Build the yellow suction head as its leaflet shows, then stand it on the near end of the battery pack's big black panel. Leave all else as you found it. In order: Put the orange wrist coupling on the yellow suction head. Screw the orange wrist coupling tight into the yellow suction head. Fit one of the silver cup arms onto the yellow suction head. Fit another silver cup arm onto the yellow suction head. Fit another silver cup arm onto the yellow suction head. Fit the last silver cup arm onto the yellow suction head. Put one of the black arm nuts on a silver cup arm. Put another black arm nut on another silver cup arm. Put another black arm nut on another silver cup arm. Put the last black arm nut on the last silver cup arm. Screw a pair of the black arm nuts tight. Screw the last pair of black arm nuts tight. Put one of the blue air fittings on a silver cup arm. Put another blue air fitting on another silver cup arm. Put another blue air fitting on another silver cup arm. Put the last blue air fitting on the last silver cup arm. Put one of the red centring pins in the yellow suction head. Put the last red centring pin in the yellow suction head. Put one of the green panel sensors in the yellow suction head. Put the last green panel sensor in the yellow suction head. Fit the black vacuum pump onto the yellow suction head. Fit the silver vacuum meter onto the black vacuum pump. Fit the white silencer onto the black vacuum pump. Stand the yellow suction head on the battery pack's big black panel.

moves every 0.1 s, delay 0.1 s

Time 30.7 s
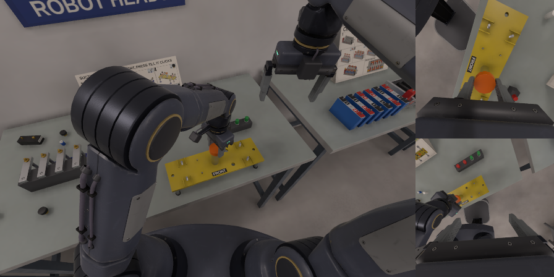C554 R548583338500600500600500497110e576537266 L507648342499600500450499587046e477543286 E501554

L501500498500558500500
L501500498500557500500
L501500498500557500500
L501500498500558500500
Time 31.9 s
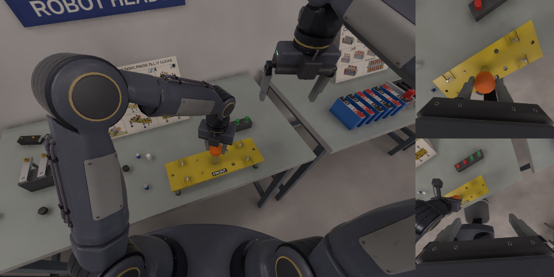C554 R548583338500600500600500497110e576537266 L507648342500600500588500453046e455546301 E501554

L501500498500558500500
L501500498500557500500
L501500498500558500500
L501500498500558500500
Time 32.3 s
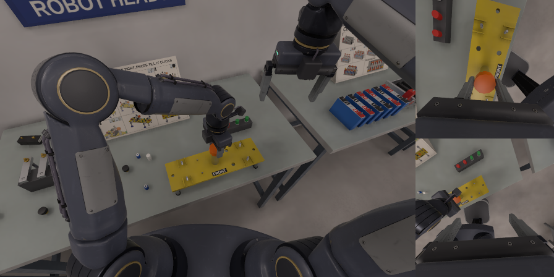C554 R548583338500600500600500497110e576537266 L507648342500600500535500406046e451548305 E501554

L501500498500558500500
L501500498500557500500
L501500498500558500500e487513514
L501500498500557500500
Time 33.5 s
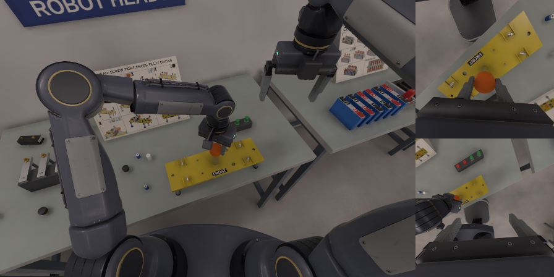C554 R548583338500600500600500497110e576537266 L507648342500600500415500553046e438562318 E501554

L501500498500535500500
L500500498500514500510
L500500498500503500509
hold
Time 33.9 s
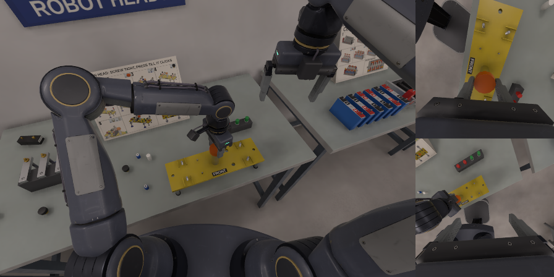C554 R548583338500600500600500497110e576537266 L507648342500600500452500588046e436565321 E501554

hold
L500499499500496500500
L500499499500477500500
L500499499500456500500e505492495
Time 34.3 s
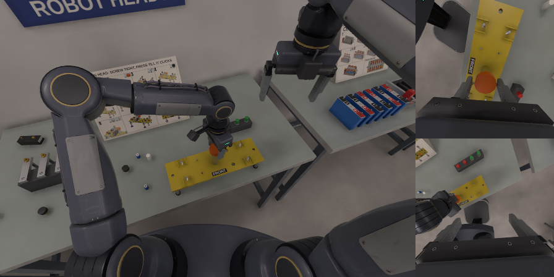C554 R548583338500600500600500497110e576537266 L507648342500600500450500587055e436565321 E501554

L499499499500446500500
L499499499500444500500
L500499499500443500500
L500499499500443500500
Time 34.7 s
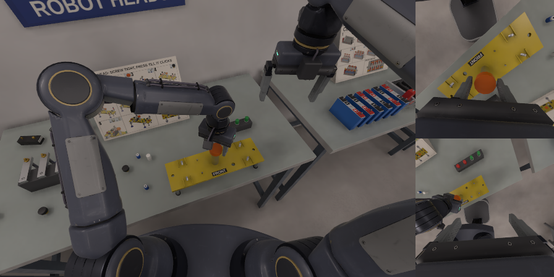C554 R548583338500600500600500497110e576537266 L507648342500600500403500523055e440559316 E501554

L499499499500444500500
L499499499500444500500
L500500499500444500500
L500500499500444501500
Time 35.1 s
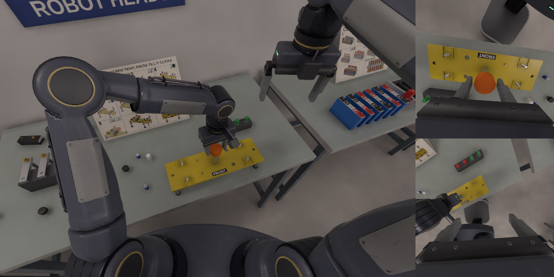C554 R548583338500600500600500497110e576537266 L507648342500600499418500443055e444554312 E501554

L500499499500444501500
L499499499500445500500
L499499499501443500500
L499499499500444500500
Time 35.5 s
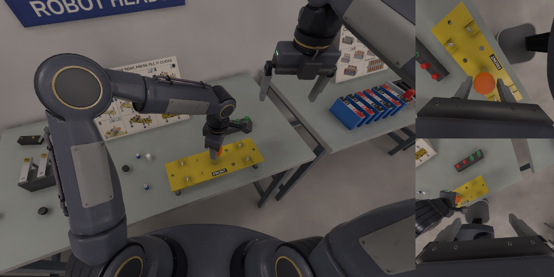C554 R548583338500600500600500497110e576537266 L507648342500600499486499401055e449550307 E501554

L500499499500443500500
L500499499500444500500
L500499499500444500500
L499500499500443500500e511495492
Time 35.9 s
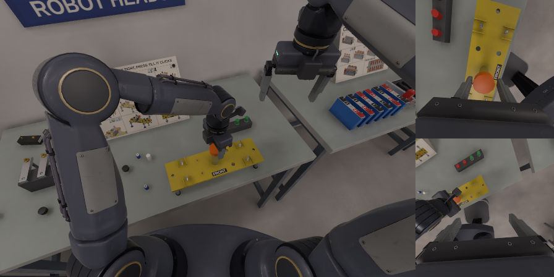C554 R548583338500600500600500497110e576537266 L507648342500600500563500422055e454547303 E501554

L499500499500443500500
L499500499500444500500
L499499499500443500500
L500499499500444500500
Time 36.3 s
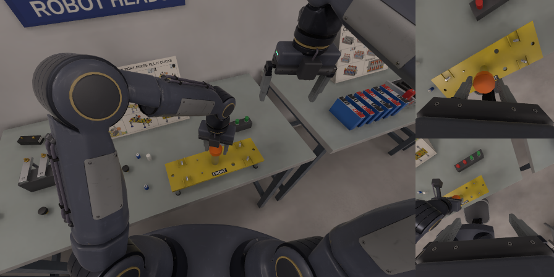C554 R548583338500600500600500497110e576537266 L507648342500600500600500495055e459545299 E501554

L500499499500444500500
L500500499500444500500
L499499499500443500500
L499499499500444500500
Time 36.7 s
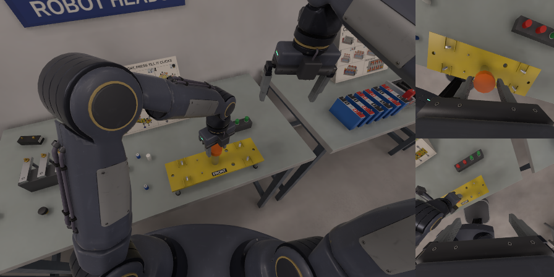C554 R548583338500600500600500497110e576537266 L507648342500600500571500570055e466543294 E501554

L499499499500444500500
L499500499500444500500
L499500499500444500500
L500499499500444501500
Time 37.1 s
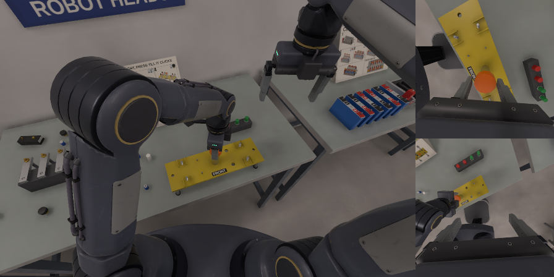C554 R548583338500600500600500497110e576537266 L507648342500600500506500600055e472543290 E501554

L500499499500443501500
L499500499500448500500e523504486
L499499499501467500500
L499499499501487500500
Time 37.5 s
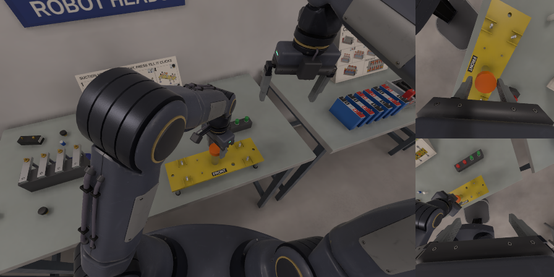C554 R548583338500600500600500497110e576537266 L507648342500600500427500569055e482544283 E501554

hold
L498500499500500500460
L499500499500501500460
L500499499500501500460
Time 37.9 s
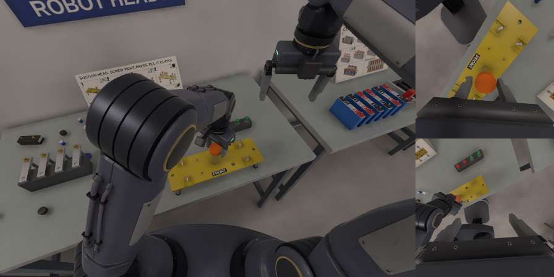C554 R548583338500600500600500497110e576537266 L507648342500600500424500565055e482544283 E501554

L499499499
hold
L500500497500500500490
L500500497500500500490
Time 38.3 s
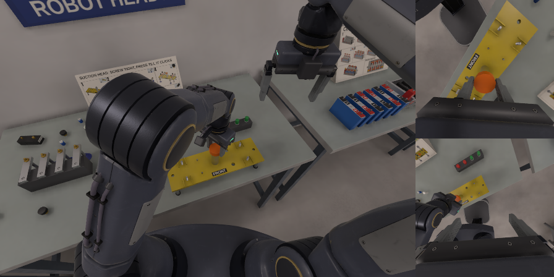C554 R548583338500600500600500497110e576537266 L507648342500600500425500566047e482544283 E501554

L500500497500500500490
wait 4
L500500497500523500500
L500500497500545500500
L500500498500555500500
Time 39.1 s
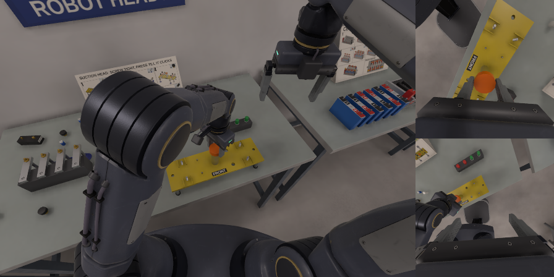C554 R548583338500600500600500497110e576537266 L507648342500600501448499586047e479543285 E501554

L500500498499557500500
L500500498500556500500
L500500498500557500500
L500500498500556500500
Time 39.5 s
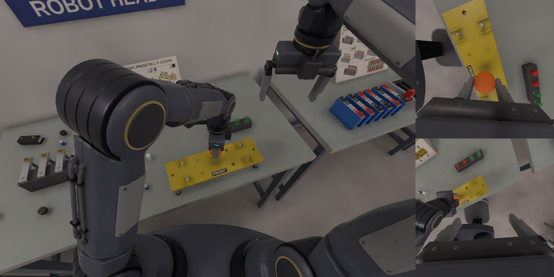C554 R548583338500600500600500497110e576537266 L507648342500600500528500596047e471543290 E501554

L500500498500556500500
L500500498500556500500
L500500498500555500500
L500500498499555500500
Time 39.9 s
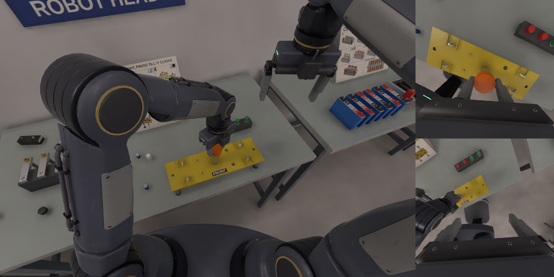C554 R548583338500600500600500497110e576537266 L507648342500600501589500546047e464543295 E501554

L501500498499556500500
L501500498500555500500
L501500498500555500500
L501500498500556500500
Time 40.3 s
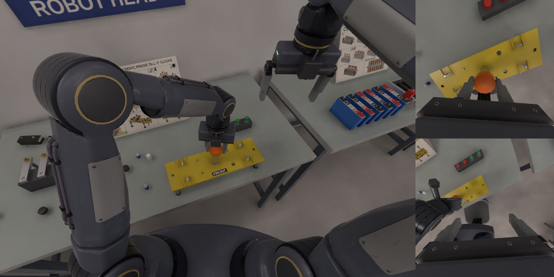C554 R548583338500600500600500497110e576537266 L507648342500600500597500476047e460544298 E501554

L501500498500556500500
L501500498500556500500
L501500498500557500500
L501500498500556500500
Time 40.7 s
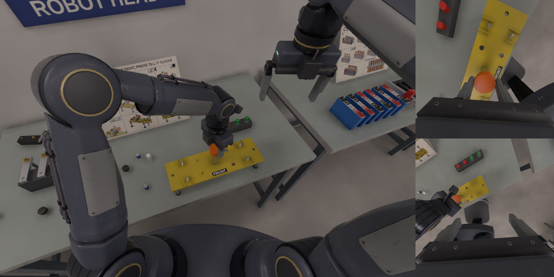C554 R548583338500600500600500497110e576537266 L507648342500600500539500408047e452548304 E501554

L501500498500556500500
L501500498500555500500
L501500498500555500500
L501500498500556500500
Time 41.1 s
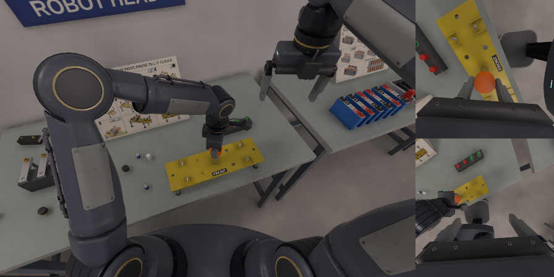C554 R548583338500600500600500497110e576537266 L507648342500600500460500408047e447551308 E501554

L501500497500557500500
L501500497500556500500
L501500497500556500500
L501500498500555500500
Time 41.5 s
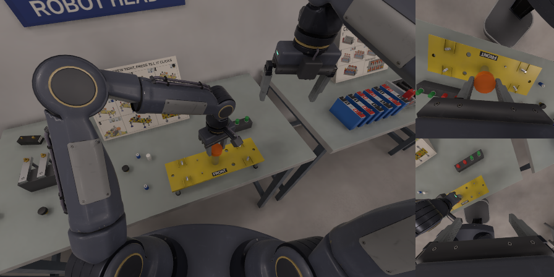C554 R548583338500600500600500497110e576537265 L507648342500600500405500468047e443555313 E501554

L501500498499555500500
L501500498499556500500
L501500497500556500500
L501500497500556500500
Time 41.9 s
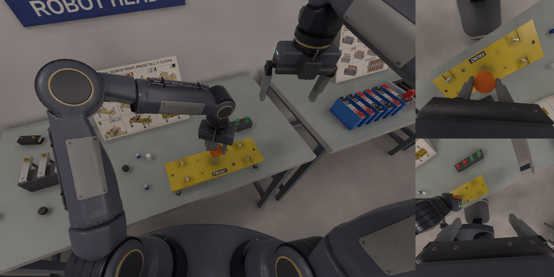C554 R548583338500600500600500497110e576537265 L507648342500600500411500546047e439560317 E501554

L500500498500552500500
L500500498500534500500
L500500498500514500510
L500500498500503500509
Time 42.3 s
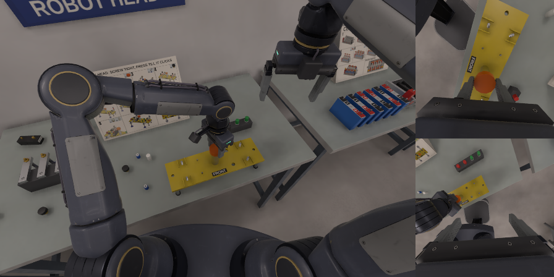C554 R548583338500600500600500497110e576537265 L507648342500600500445500583047e437563319 E501554

hold
L500500498
L500500499500496500500
L499499499500479500500e502498499
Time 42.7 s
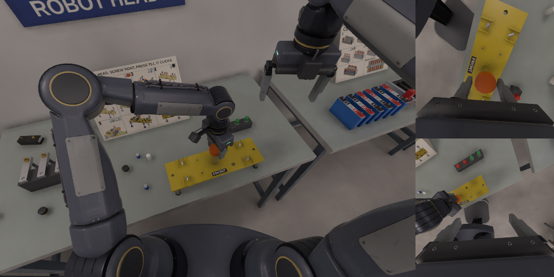C554 R548583338500600500600500497110e576537266 L507649342500600500443500582056e437563319 E501554

L499499499500461500500
L500499499500452500500
L500499499500449500500
L499499499500450500500
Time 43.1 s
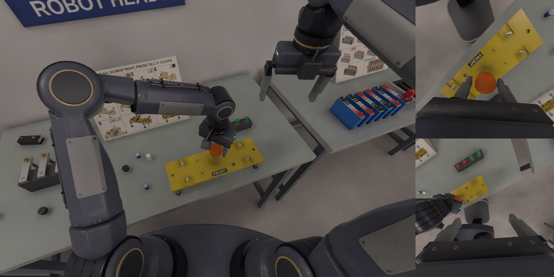C554 R548583338500600500600500497110e576537266 L507648342500600500405500532056e440560317 E501554

L499500499500449500500
L500499499500450500500
L500499499500450500500
L499499499500451500500
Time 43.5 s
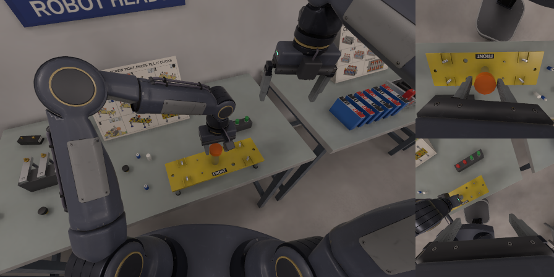C554 R548583338500600500600500497110e576537266 L507649342500600499405500467056e443556314 E501554

L499499499500454500500
L500499499500470500500
L500499499
hold
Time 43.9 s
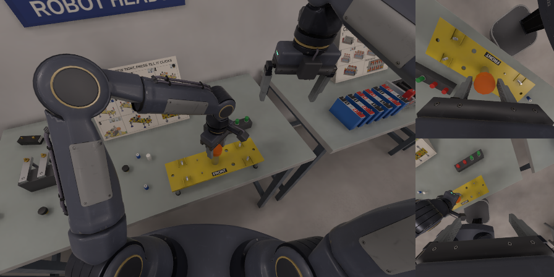C554 R548583338500600500600500497110e576537266 L507648342500600500435500424056e446552310 E501554

L499500499500500500460
L499500499500500500460
L500499499500500500460
L500499499
hold
L499500499500500500460
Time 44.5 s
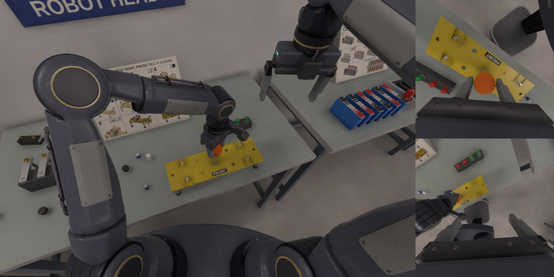C554 R548583338500600500600500497110e576537266 L507648342500600499435500424047e446553310 E501554

L499500499500500500490
L499500499500500500490
L499500499500500500490
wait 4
L499500499500506500500
L499500499500511500500
L499500499500513500500
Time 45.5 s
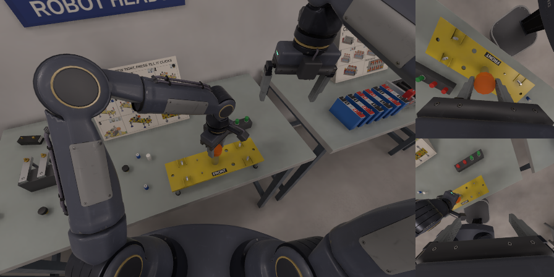C554 R548583338500600500600500497110e576537266 L507648342500600499433500426046e446553310 E501554

L499500499500513500500
L499500499501511500500
L500500499501508500500
L500500499500506500500
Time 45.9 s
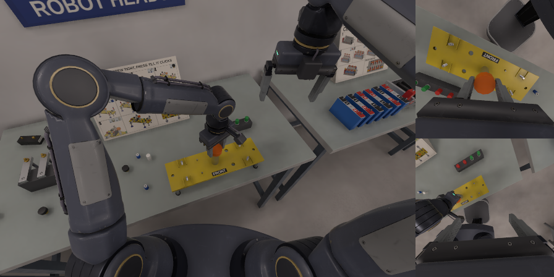C554 R548583338500600500600500497110e576537266 L507648342500600500421500439046e445554311 E501554

L500500499500505500500
L499499499500499500500
hold
hold
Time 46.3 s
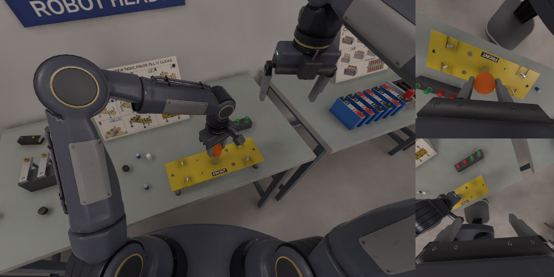C554 R548583338500600500600500497110e576537266 L507648342500600500420500440046e445554311 E501554

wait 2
L500499499500502500500
L500499499500504500500
L500499499500507500500
L500499499500509500500
